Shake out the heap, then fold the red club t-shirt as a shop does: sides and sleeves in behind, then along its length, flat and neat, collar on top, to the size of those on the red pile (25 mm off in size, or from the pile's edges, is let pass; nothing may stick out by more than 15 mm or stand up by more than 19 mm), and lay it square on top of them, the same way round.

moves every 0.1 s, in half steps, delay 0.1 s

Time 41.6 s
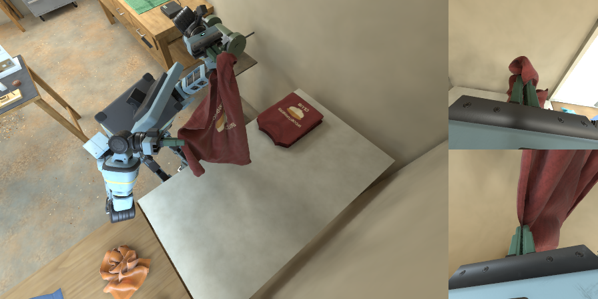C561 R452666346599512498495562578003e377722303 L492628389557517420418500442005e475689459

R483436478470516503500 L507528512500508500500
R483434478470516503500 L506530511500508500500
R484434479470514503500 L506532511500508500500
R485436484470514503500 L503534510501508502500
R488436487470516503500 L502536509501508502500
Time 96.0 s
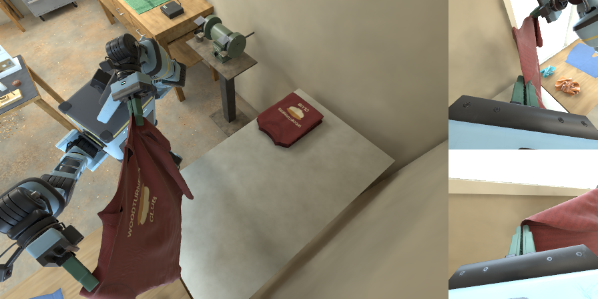C561 R429629241573535442457590501003e349669302 L430629335520545413409542501003e431667427

B482469525
L500500500 B481468526
B480466527
B479465528
B479464529
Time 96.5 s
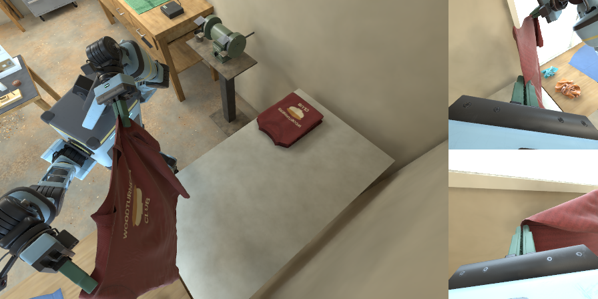C561 R429629241579535450458590496003e343669294 L419629334529545416410542491003e413667426

B478463530
B477462530
B477460531
B477460532
B476459533
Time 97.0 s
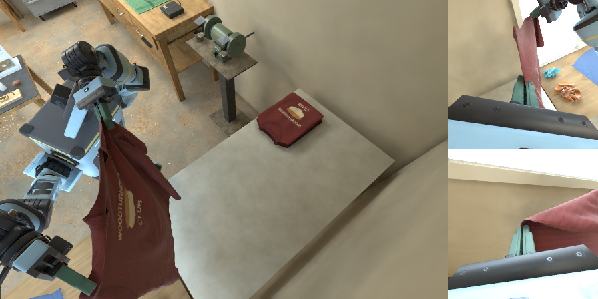C561 R429629240584535459458590492003e337669282 L409629332538545419411542482003e391667422

B476460532
B476459532
B477459532
B477459532
B477460532
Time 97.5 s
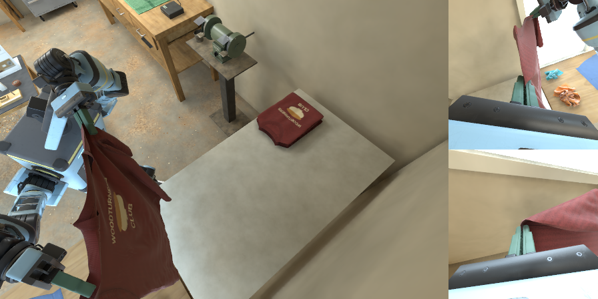C561 R429629239589535471460590486003e333669270 L397629327549545425414542470003e369667415

B477461532
B477462531
B478463530
B478463529
B479464528
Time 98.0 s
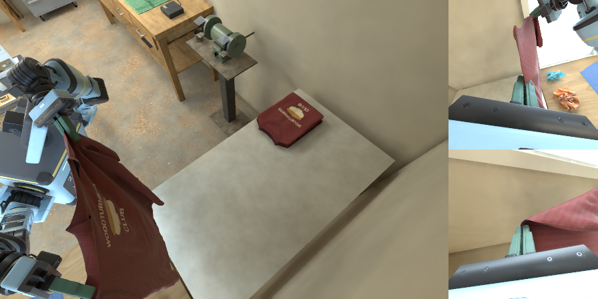C561 R429629239592535480461590482003e330669258 L388629324556545431418542461003e349667406

B480466527
B481468526
B482469525
B483471523
B483473522
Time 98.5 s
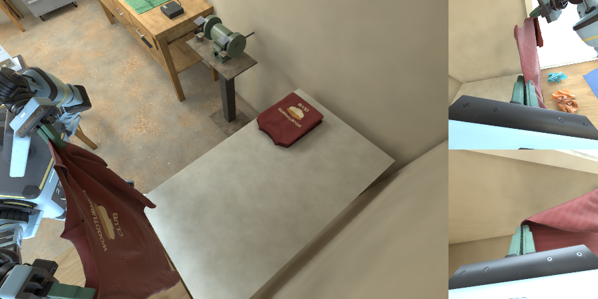C561 R430629238593535490463590478003e329669248 L380629318563545437423542453003e333667397

B484475520
B486477518
B488479517
B489481516
B490483513
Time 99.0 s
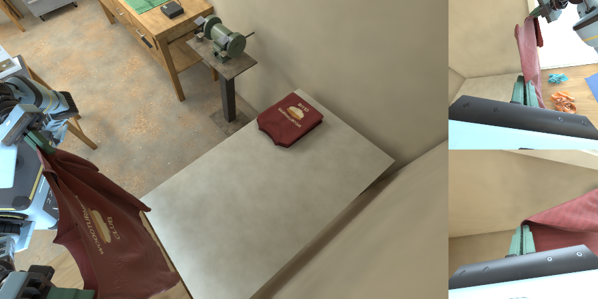C561 R430629238594535496465590476003e329669241 L375629314567545441426542448003e323667390

B491486511
B493488509
B494491508
B496494506
B497496503
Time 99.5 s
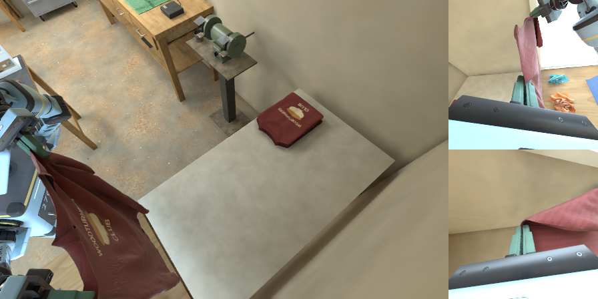C561 R430629237594535499466590475003e329669237 L373629312569545443428542446003e318667386

hold
hold
hold
hold
L500500500
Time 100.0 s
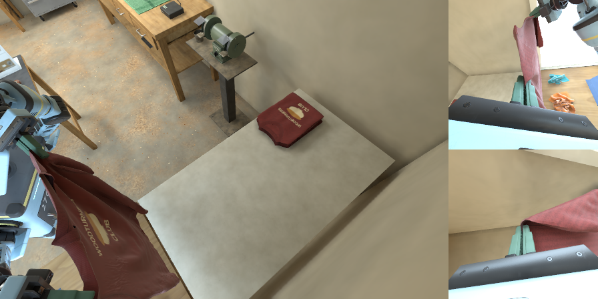C561 R430629238594535499466590475003e328669237 L372629312569545443428542445003e317667386

hold
hold
hold
hold
hold
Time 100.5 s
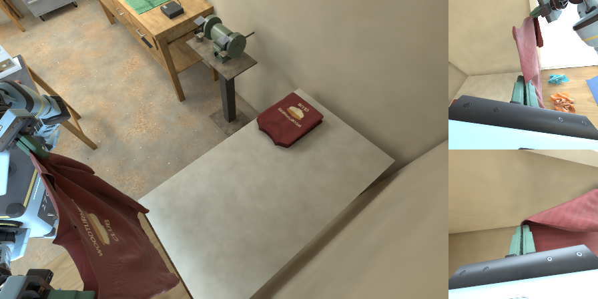C561 R430629237594535499466590475003e328669237 L372629312569545443428542445003e317667385

hold
hold
hold
hold
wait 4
R501516504 L500516503
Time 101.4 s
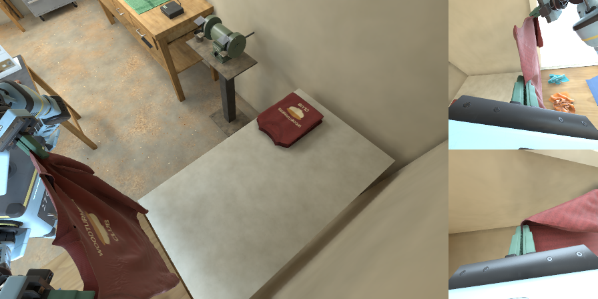C561 R430629237594535499466590475003e328669237 L372629312569545443428542445003e317667385

R504534509 L500534507
R510556513500498500500 L507552512500498500500
R514568519 L510564517
R518572524 L516570521501498502500
R522570529498498501500 L518568524502498503500
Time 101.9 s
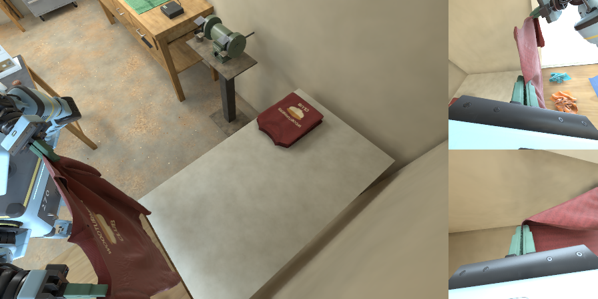C561 R432642241594535499466591475003e331682226 L374642315570545444428542445003e325678394

R527566530497498502500 L525564526502498503500
R535562529 L533562530502498503500
R540556530498500501500 L539558531504498502500
R541556531497500502500 L543556533504498502500
R541554531 L544552532502498503500
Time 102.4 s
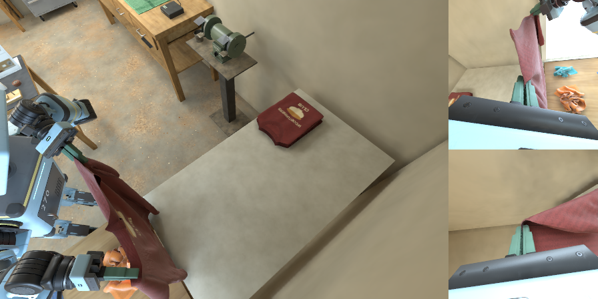C561 R441659249593536499465590473003e336690227 L382659322570548447428542445003e330691401

R544552532498500501500 L545552533502496503500
R546550531498500504500 L544552535504496502500
R544554532 L543554533504498502500
R543554533498500501500 L543554533502498503500e502528523
R541556531 L543556533502498503500
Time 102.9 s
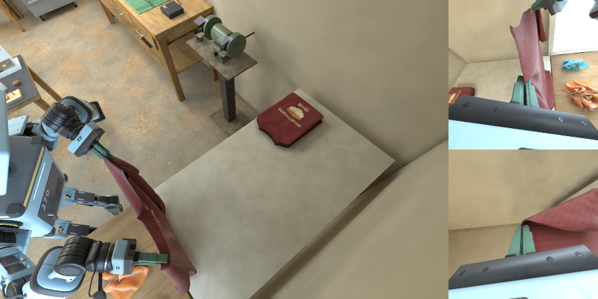C561 R452674257592539499462588472003e341695236 L394674331569552450428542445003e331701408

R540554533498500501500 L540554533504498502500
R540554533 L540554533504496502500
R541552531498500501500 L541554534502496503500
R541554531498500501500 L541554534502498503500
R543552533 L543552533504498502500
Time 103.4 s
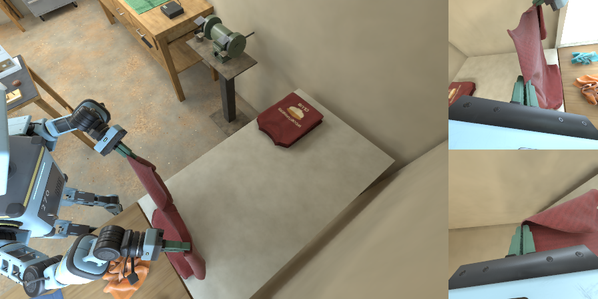C561 R464689266591540499461587471003e346699248 L406689340569555453428542444003e331709412

R541550531497500500500 L540552533504498502500
R534540525 L532540526502498503500
R523526518498500501500 L523530520
R510512507 L510514510
hold
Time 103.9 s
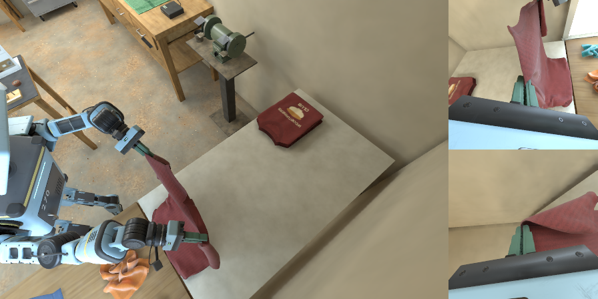C561 R473700273591541499461587469003e348696268 L415701347568558455428542445003e331714414

hold
hold
R500500500
L500500500
R500500503
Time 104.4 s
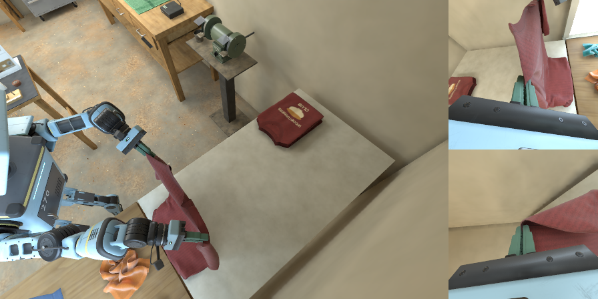C561 R473701273591541498460587470003e348696268 L415701347568558456428542445003e331714414

hold
L500500500500498500500
hold
hold
hold
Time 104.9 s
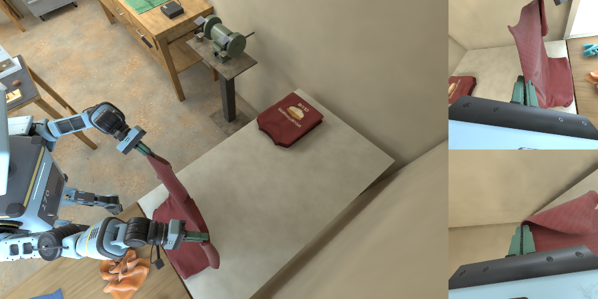C561 R472701273591541498460587470003e348697268 L415701347568558456428542444003e331714414

hold
hold
hold
R500498500
R499498498e502506483 L496498498 B501501500
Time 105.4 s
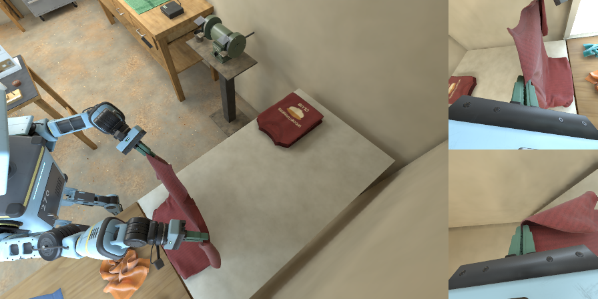C561 R472701273591541498460587470003e348696269 L415701347568558456428542444003e331714414

R495498496 L492498496 B503502500
R490502490 L490500493 B506503500
R487502490 L487502490 B508504500
R485506486 L485502486 B510506500
R479502486 L482500486 B511507500
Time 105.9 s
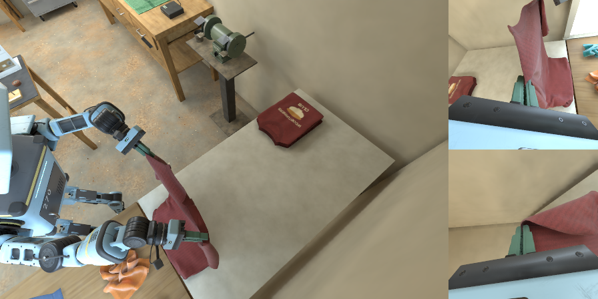C561 R473700273591541498460587470003e351701257 L414701347569558456429542444003e334715416

R476500485 L478500484 B512507500
R477502482 L477502482 B512507500
R477502480 L476500481 B513508500
R477502480 L476500481 B513508500
R478502484 L478500484 B512507500
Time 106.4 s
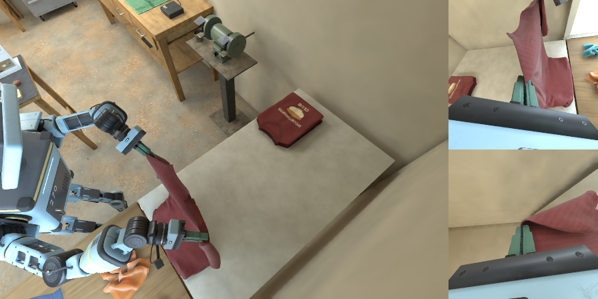C561 R472700273591541498461587470003e354705248 L414701347569558456429542444003e341716421

R479500486 L481500484 B511507500
R481500484 L481498484 B509506500
R483500488 L483498488 B508505500
R488500491 L487500490 B506504500
R492498493 L492500493 B504502500
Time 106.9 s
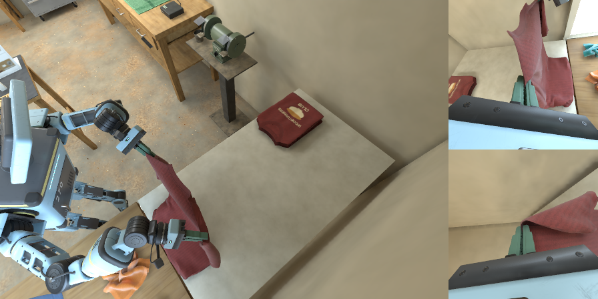C561 R472700274591541498461587470003e356706244 L414701347569558456429542444003e345716424

L496500498 B502501500
R498498497 L496498498
L496498498 B501500500
R496500498 L496498498 B502501500
R495500496 L496500495 B503502500
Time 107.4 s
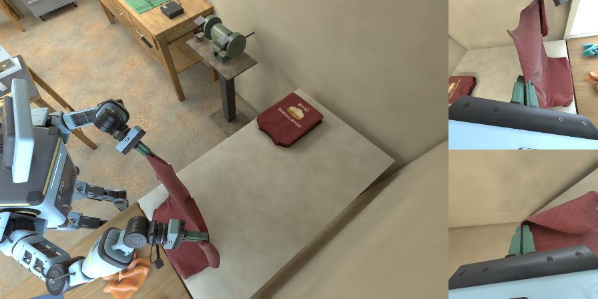C561 R472700273591541498461587470003e357706244 L414701347569558456429542444003e346716424

R495502496 L495500496e500492503 B503502500
R494500495 L492500496 B504502500
R491500492 L490498493 B505503500
R490500490 L491500492 B506503500
R490502493498500501500 L490502493 B506504500
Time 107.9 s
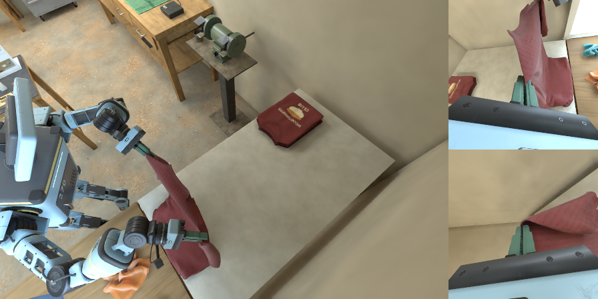C561 R472700273591541498461587470003e357707242 L414701347569558456429542444003e349715426

R488500491 L488500491 B506504500
R486500491 L486500491 B507504500
R484500489 L484498489 B508505500
R488502487 L486500488 B508505500
R487500490 L486500488 B508505500
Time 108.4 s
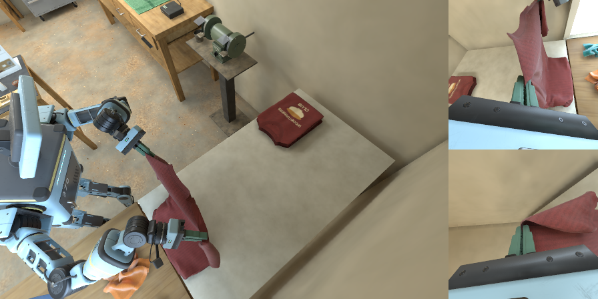C561 R472700273591541498460587469003e359708241 L414701347569558456429542444003e352715428

R483500488 L483500488 B509505500
R481500484 L482500486 B509505500
R485502486 L485500486 B509505500
R485500486 L483500488 B509506500
R483500488 L483500488 B509506500
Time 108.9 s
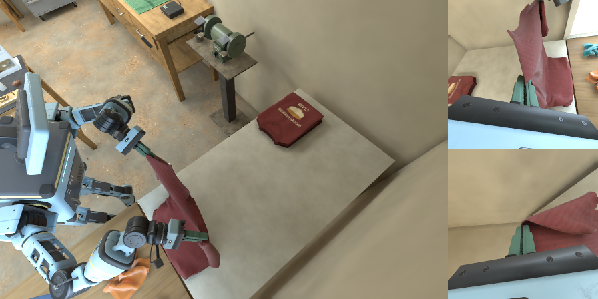C561 R472700273591541498460587469003e360709239 L414701347569558456429542444003e357715430

R482500489 L483500488 B509506500
R483500488 L483500488 B509505500
R484500485 L483500488501500502500 B509505500
R485500486 L485500486 B509505500
R486500488 L483500488 B508505500
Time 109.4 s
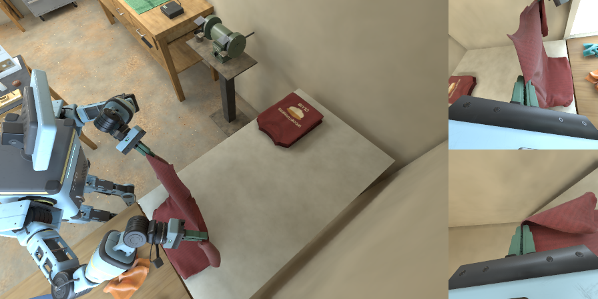C561 R472700273591541498460587469003e361710238 L414701347568558456428542444003e362714431

R486500491 L484500489 B508505500
R486500488 L486500491 B507504500
R487500490 L488500491 B507504500
R488500491 L490500490 B506504500
R490500493 L488498491 B506503500
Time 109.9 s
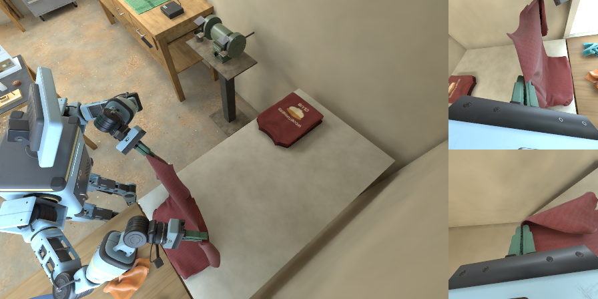C561 R472700273591541498461587469003e362710237 L414701347568559456428542444003e366714433

R491500494 L490498493 B505503500
R492500493 L492500493 B504503500
R492500493 L494500495 B503502500
L493498498 B503501500
R496500495 B502501500
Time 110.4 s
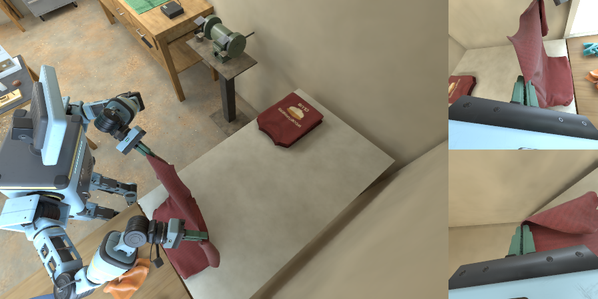C561 R472700274591541498461587469003e362711237 L414701347568558456428542444003e368714433

L499500498 B501501500
hold
hold
hold
hold
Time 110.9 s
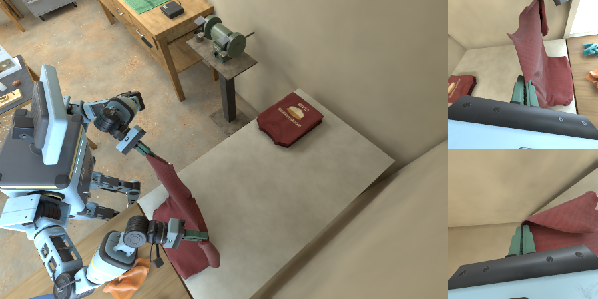C561 R472700273591541498461587469003e362711237 L414701347568558456428542444003e368714433

hold
hold
hold
hold
L500500500
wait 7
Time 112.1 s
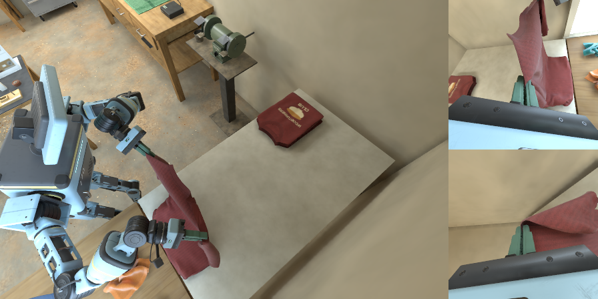C561 R472700273591541498461587469003e362711237 L414701347568558456428542444003e368714433

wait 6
R500498500 L500500500496500505500
L500498500492500513500
R501496502 L501498502488500521500
R503496500 L501498502485500526500
R503496500 L501496502483500528500
